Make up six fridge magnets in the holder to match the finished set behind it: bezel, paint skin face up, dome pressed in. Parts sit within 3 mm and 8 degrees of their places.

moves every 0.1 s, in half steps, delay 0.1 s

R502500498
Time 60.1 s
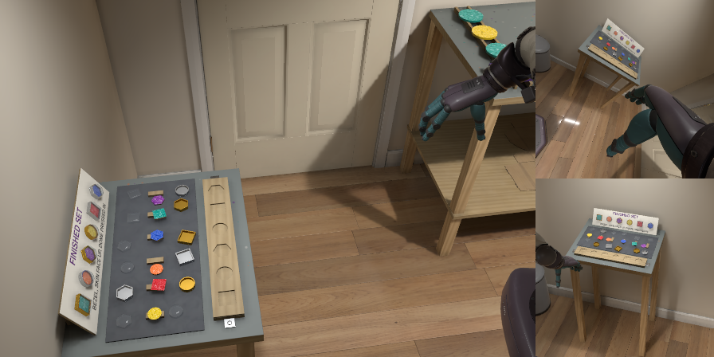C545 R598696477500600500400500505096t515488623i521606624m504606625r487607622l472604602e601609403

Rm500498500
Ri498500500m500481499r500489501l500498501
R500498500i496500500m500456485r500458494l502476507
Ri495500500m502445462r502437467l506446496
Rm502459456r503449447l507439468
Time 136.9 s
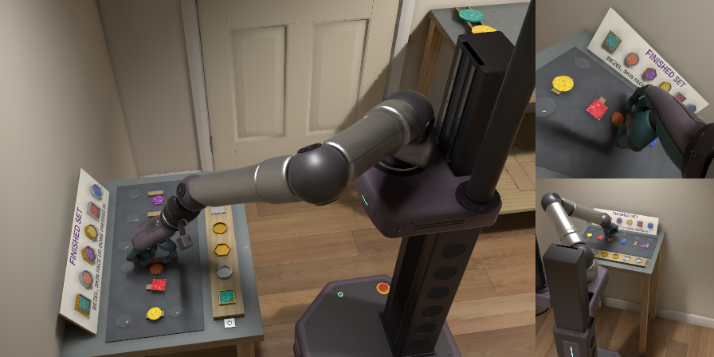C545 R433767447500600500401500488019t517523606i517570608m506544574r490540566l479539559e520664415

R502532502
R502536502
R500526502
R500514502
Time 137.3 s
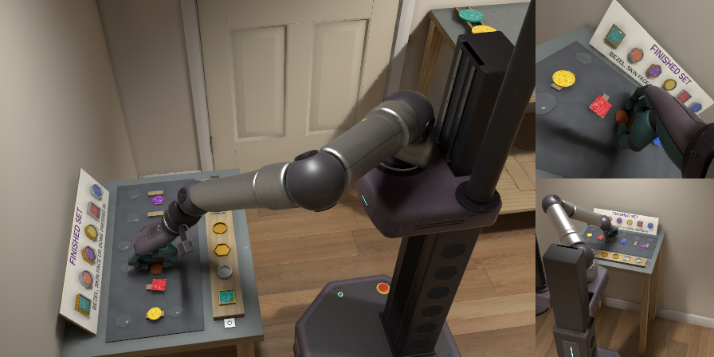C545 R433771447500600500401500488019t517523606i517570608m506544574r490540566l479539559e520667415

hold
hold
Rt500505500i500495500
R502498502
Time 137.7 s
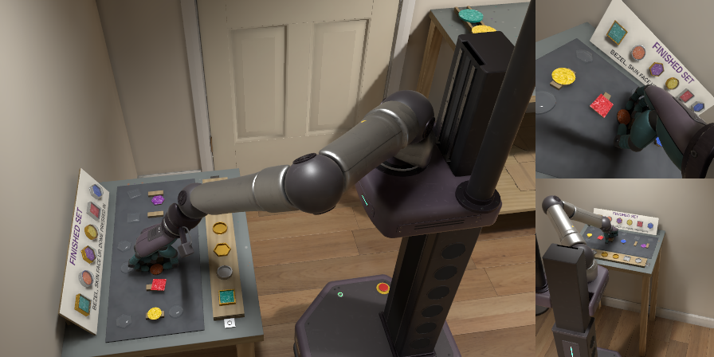C545 R433773447500600500401500488019t517523606i517570608m506544574r490540566l479539559e519669415

Rt501504500i501495500
Rt500499499i500499499
Rt500501499i500497498m500500498r500500498l500500499
Rm500500497r500500497l500500497
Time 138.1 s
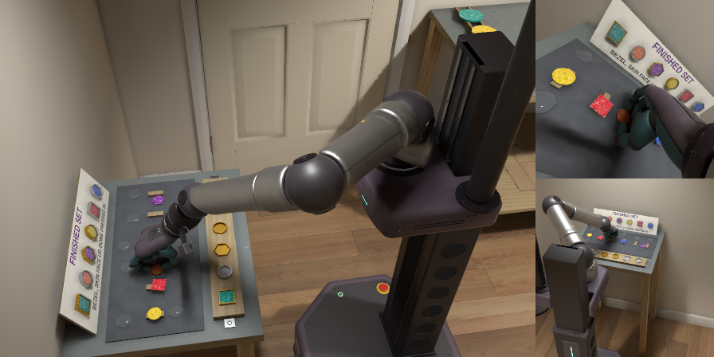C545 R433773447500600500401500488014t517526607i517567608m506544574r490540566l479539559e519669415

R502498502t500503499m500500497
R502490502i500497499m500500497r500500497l501500497
R504480501m500500497r500500497
R518464501500502500500m500500497l500501498
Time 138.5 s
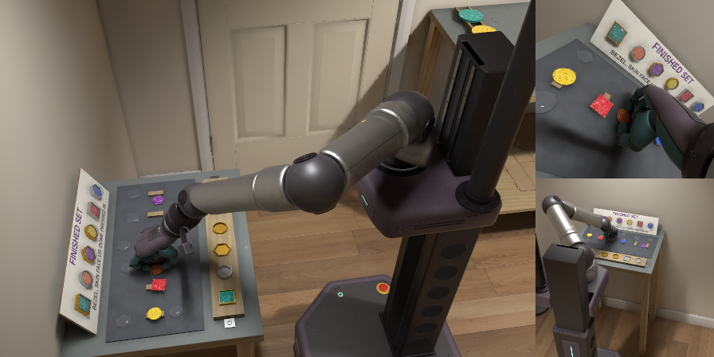C545 R433772447500600500401500488014t517526606i517567608m506544570r490540562l479539556e519669415

R540454497500504500500m500500497r500501498
R576452492500508500500
R606456489500510500500
R626464487500512500500r500501499l500500499e602456459
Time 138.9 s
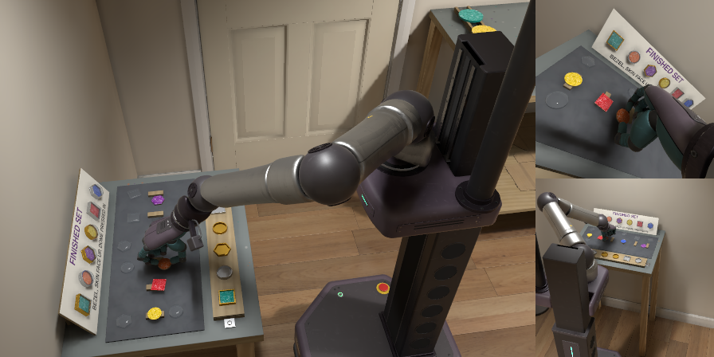C545 R439766446500600500400500491014t517527606i517567608m506544567r490541560l478540554e525662413

R632472486500512500500e610464459
R626484487500512498500
R616496489500512498500
R588506492500510498500
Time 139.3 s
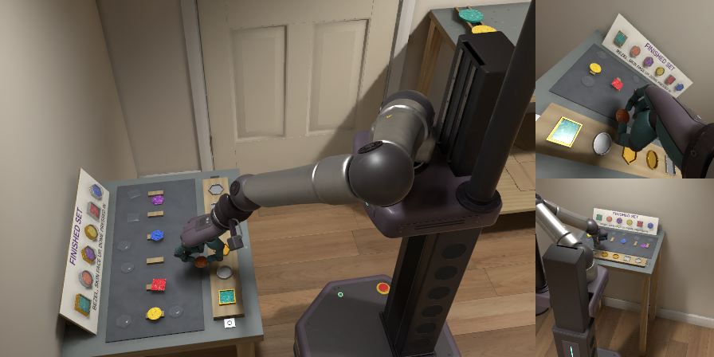C545 R461760444499600500400499498014t517527606i517567608m506544567r490542559l478540554e544655406

R562510495
R532510498
R514510501
hold
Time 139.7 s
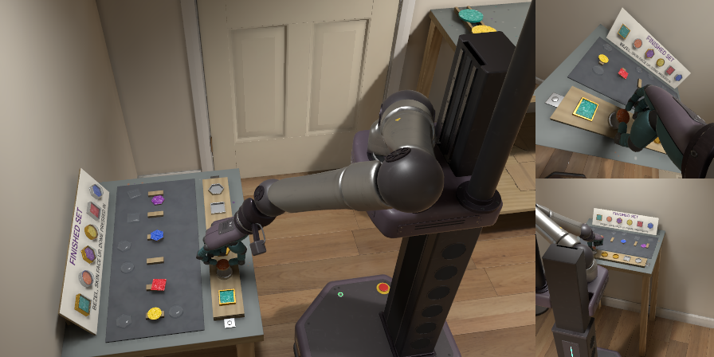C545 R473762442500600500400500502014t517527606i517567608m506544567r490542559l478540554e554655402

hold
hold
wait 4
R501512504
R501524506
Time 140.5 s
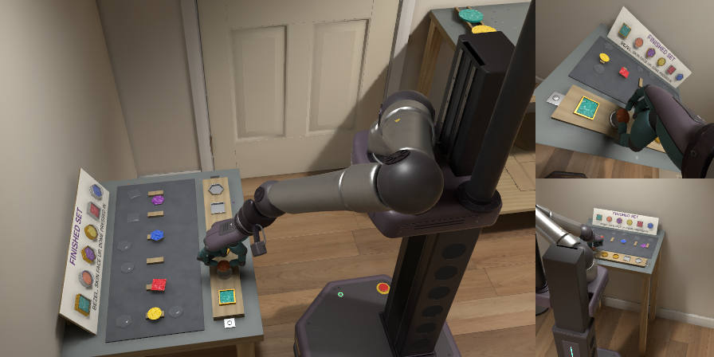C545 R473763442500600500400500502014t517527606i517567608m506544567r490542559l478540554e554656402

R501530506
R501524504
R500516502
R502508502
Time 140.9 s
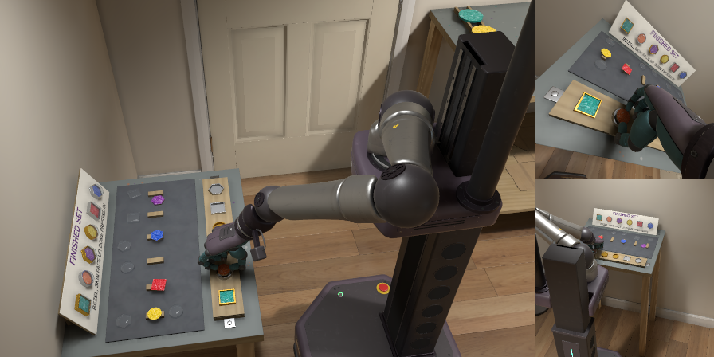C545 R473767443500600500400500502014t517527606i517567608m506544567r490542559l478540554e553661400

R502504502
hold
hold
hold
Rt500501500i500498500
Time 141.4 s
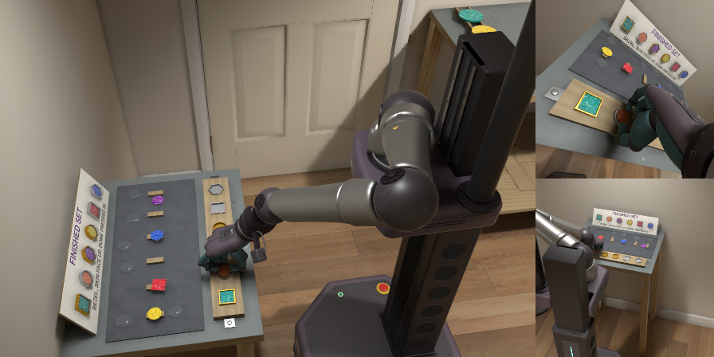C545 R473768443500600500400500502014t517527606i517567608m506544567r490542559l478540554e553663400

Rt500501500i500499500
Rt500498500i500502500
Rt500496500i500504500
Rt500497500
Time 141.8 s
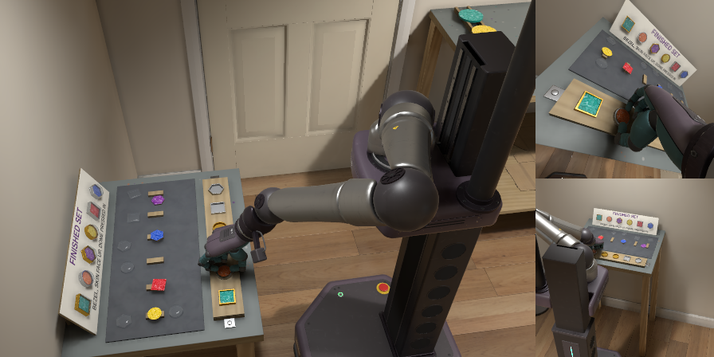C545 R473768443500600500400500502014t517526607i517567608m506544567r490542559l478540554e553663400

Rm500500501r500500501l500500501
R502492502m500500503r500500502l500499502
R502482502m500500505r500500503l501498503
R496476511500498500500m500500505r500500503l501499503
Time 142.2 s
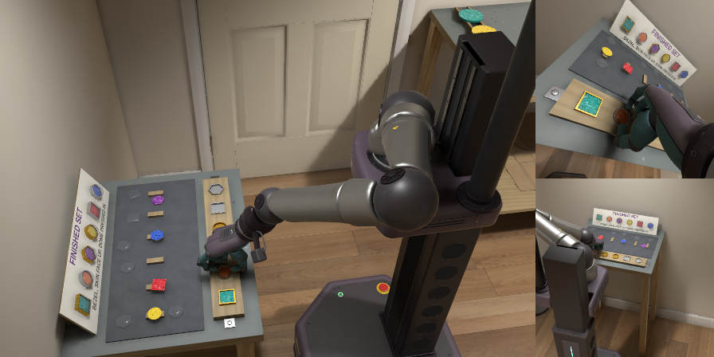C545 R473768443500600500400500502019t517523607i517571608m506544568r490541560l478540554e553663400

R486478523500494500500m500500504l501499502
R466486547500486500500r500500502l500500502
R444492573500476500500r500500502l500500502
R428496597500468500500m500500501
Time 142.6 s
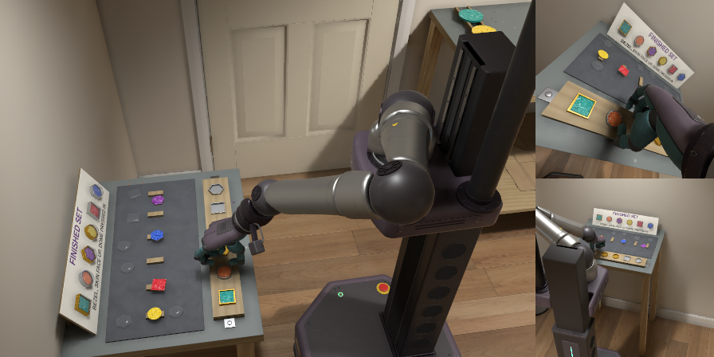C545 R471765446500600500400500499019t517523607i517571608m506544573r490541563l479539558e550661401

R422498606498464500500r500499501
R420498608498462502500r500499501
R420498608498462502500
R420498608500462502500
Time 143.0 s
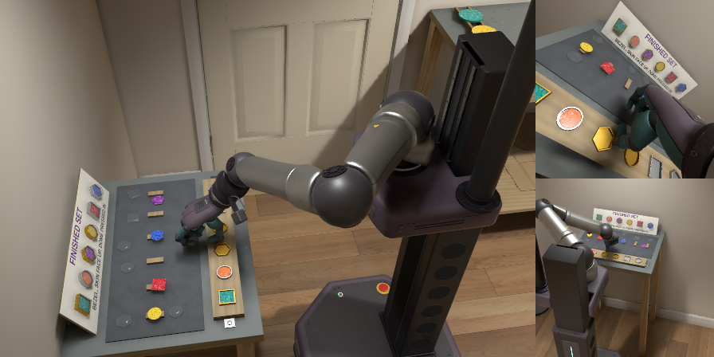C545 R457764462500600500402500478019t517523607i517571608m506544574r490541565l479539559e527670409

R420500608500464500500
R421500610500464500500
R423498610500464500500e402538622
R424498606500464502500e417542621
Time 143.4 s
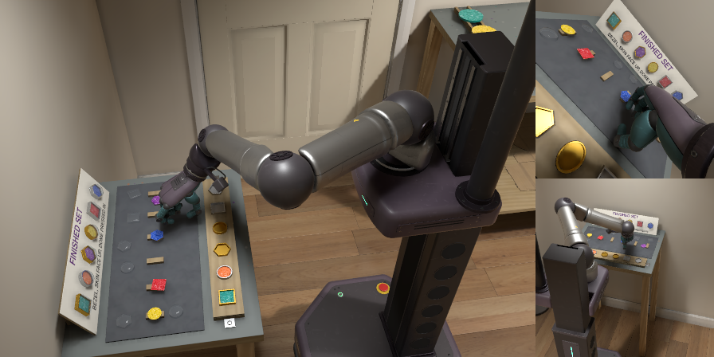C545 R443765481500600500410500457019t517523607i517571608m506544574r490540566l479539559e505676426

R429500599500466502500
R440504582498472502500
R456508561498480500500
R474508537500488500500
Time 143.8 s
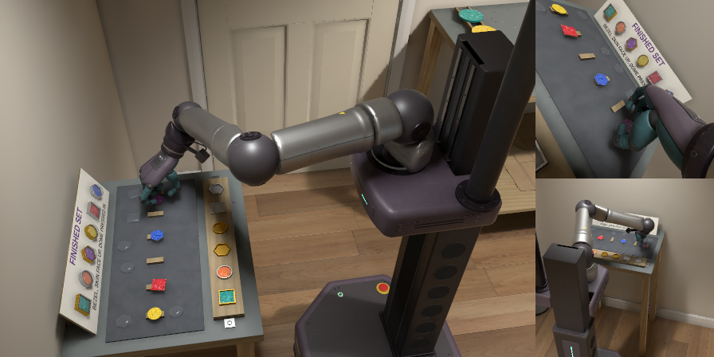C545 R430765498500600500421500439019t517523607i517571608m506544574r490540566l479539559e492683447

R489508516
hold
R500502500
R502500500
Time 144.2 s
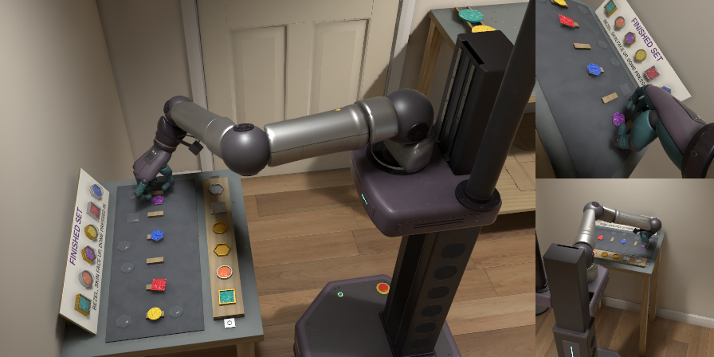C545 R426766502501600500424500435019t517523607i517571608m506544574r490540566l479539559e489685454

hold
hold
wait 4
R502516500
R502532500500502500500e498524502
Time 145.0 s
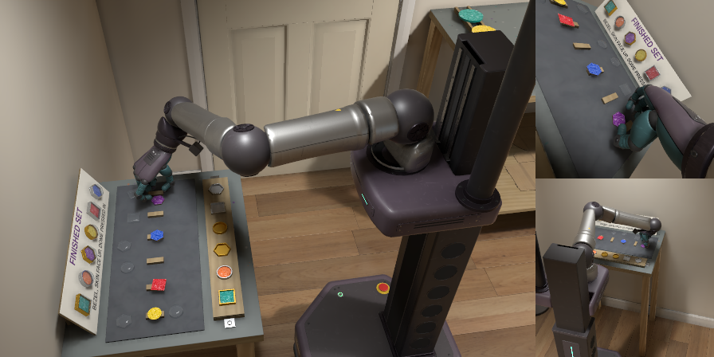C545 R426767502500600500424500435019t517523607i517571608m506544574r490540566l479539559e489685454

R502536500e499524504
R502528502
hold
hold
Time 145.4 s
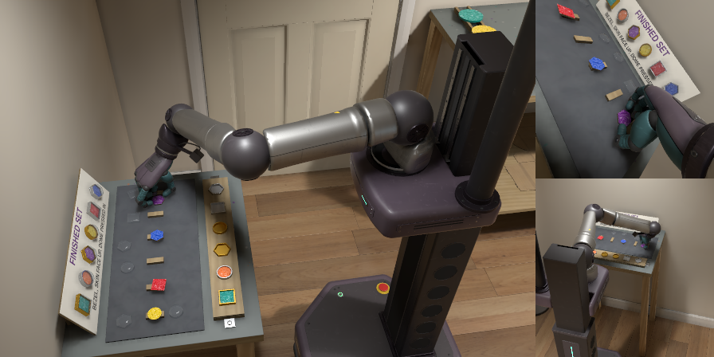C545 R426772502501600500423501436019t517523607i517571608m506544574r490540566l479539559e489688454

hold
Rt500505500i500495500
hold
Ri500495500
Rt500498499i500499499
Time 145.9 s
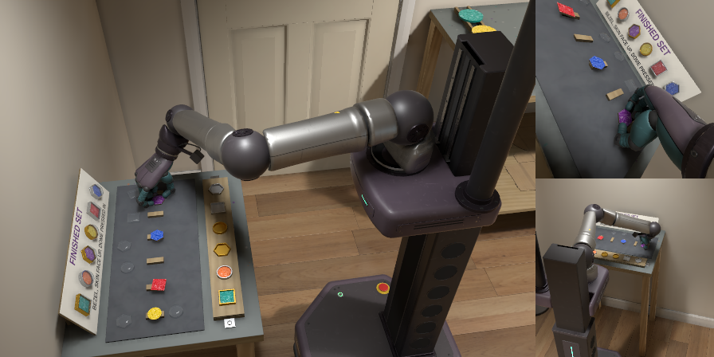C545 R426773502500600500423500436015t517525607i517568608m506544574r490540566l479539559e489688454

Rt500501498i501497498m500500498r500500499l500501499
Rm500500497r500500497l501500498
Rt500503499m500500497l501500497
R502490500i500497499m500500497r500500497l501500497
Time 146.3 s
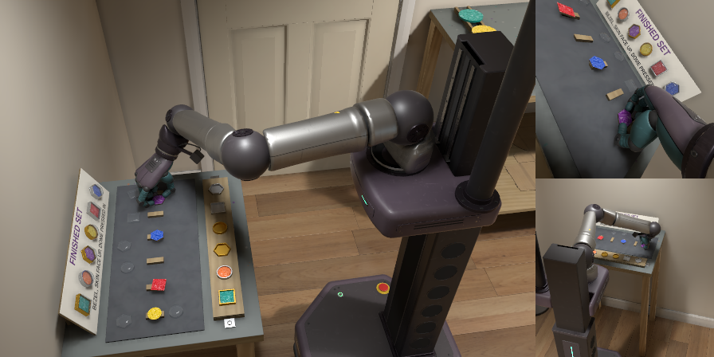C545 R426773502500600500423500436015t517525606i518567607m506544573r490540565l478539559e489688454

R504480499m500500497r500500497
R514464489m500500497l500501498e507482480
R528454475m500500497r500501498e513474463
R553452447500502500500e528466432
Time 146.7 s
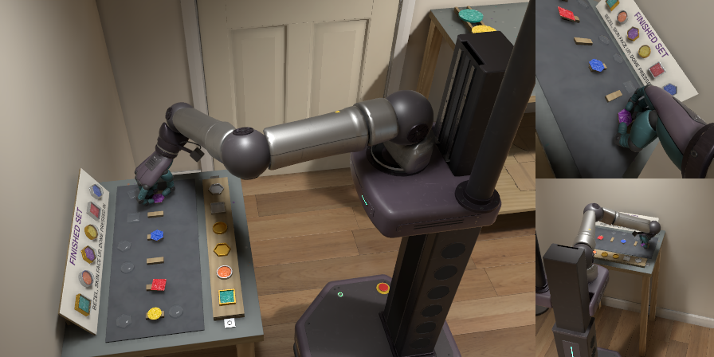C545 R427770502500600500423500436014t517526606i517567608m506544569r490540561l479539555e489686453

R574456427e543456411
R590464412500502500500e556458396
R593472410500502500500e564460397
R595484409e569468402
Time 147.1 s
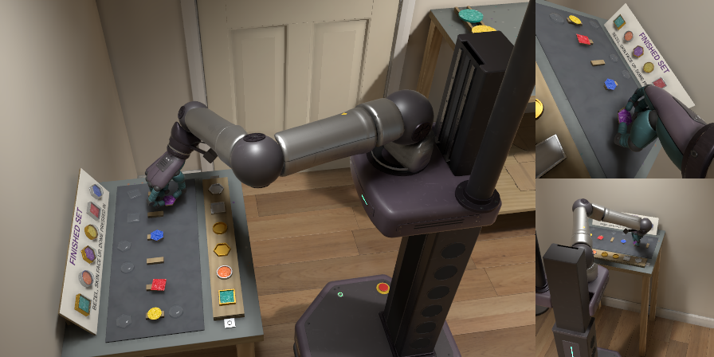C545 R438762491500600500423500437014t517526606i517567608m506544567r491541560l479540554e496679439

R595492409498502498500e573470409
R595498409498502498500e579474412
R593500410
R588502415500502500500
